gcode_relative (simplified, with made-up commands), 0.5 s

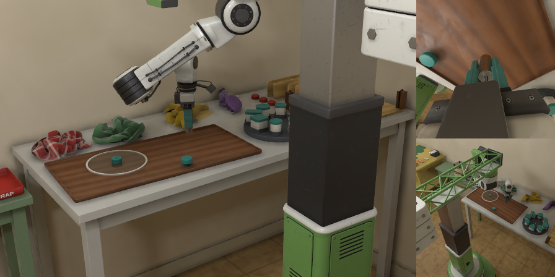R 655 -2 102, 0 0 -100, 86 -51 0, 25. Base. Camera -1069 922 810, 80 -47 -37, -51 -86 -3

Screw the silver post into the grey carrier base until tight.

G91 G1 X-6.4 Y-120.2 Z10.5 A0.1 B0.0 C3.8 S14.1
